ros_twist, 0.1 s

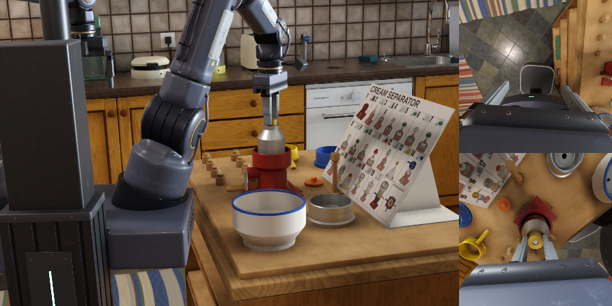R 351 -425 1004, 0 1 -100, -88 48 0, 29. L 374 50 1107, 0 0 -100, 0 -100 0, 110. Base. Camera -1197 -342 1328, 97 2 -26, 1 -100 -4

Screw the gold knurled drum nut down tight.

right_twist: {linear: {x: 0.001, y: 0.001, z: 0.000}, angular: {x: -0.09, y: 0.09, z: -2.17}}
right_gripper: {position: 0.023}
left_twist: {linear: {x: 0.000, y: 0.000, z: 0.000}, angular: {x: 0.00, y: 0.00, z: 0.00}}
left_gripper: {position: 0.110}
cmd_vel: {linear: {x: 0.000, y: 0.000}, angular: {z: 0.00}}
